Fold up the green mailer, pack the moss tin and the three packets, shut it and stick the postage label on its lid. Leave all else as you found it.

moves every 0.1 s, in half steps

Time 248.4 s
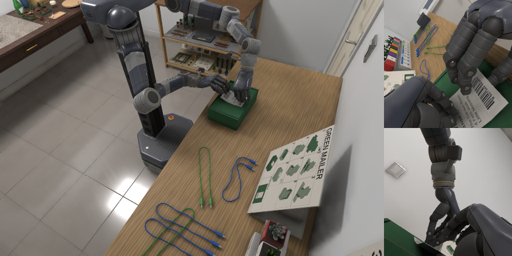C550 R532684460575545452538411476032t515520624i521567625m505567625r488564622l472568609e444664426 L549688449518598488553501585000t514459624i522450625m504450625r487449622l472447609e541638551

R497500501i500501500
R494500504t500497501
R493500506
R493500508t499498501
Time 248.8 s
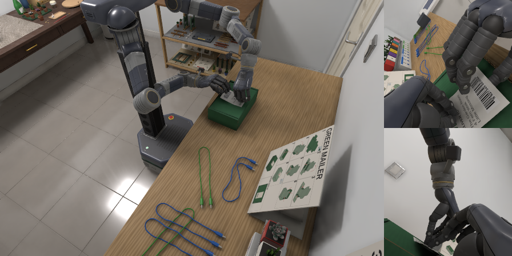C550 R532683460576545452538411476033t516519624i521568625m505568625r488568622l473571609e444664426 L549688449518598488553501585000t514460624i522450625m504450625r487449622l472447609e541638551

R490500509t499498501
R487500510t499499500
R485500511t499499500
R484500513t499500500
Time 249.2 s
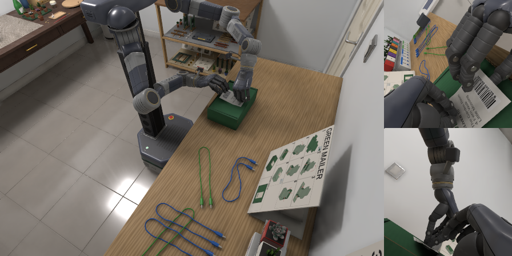C550 R530684461576545452538411476033t515520625i521568625m505568625r488568622l473571609e443664426 L548688449517598488553501585000t514460624i522451624m504450625r487449622l472447609e541638551

R483500515t499500500
R481498514 Li500498501
R486498509t500501500
Rt500504500e493506501
